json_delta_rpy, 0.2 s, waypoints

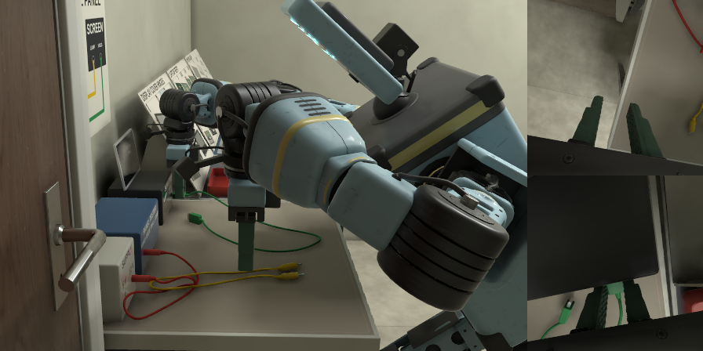R 587 -245 846, 1 0 -100, 0 -100 0, 20. L 421 321 945, 0 0 -100, -1 -100 0, 31. Base. Camera 414 1058 1289, -2 -96 -29, -100 1 2

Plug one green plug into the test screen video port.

{"right": {"position": {"x": 5.9, "y": 0.0, "z": 0.0}, "rotation": {"roll": 0.0, "pitch": -0.4, "yaw": -0.1}, "grip": 0.10}, "left": {"position": {"x": 0.8, "y": 0.1, "z": -0.2}}, "base": {"forward": 0.1, "left": 0.0, "turn_left": 0.0}}
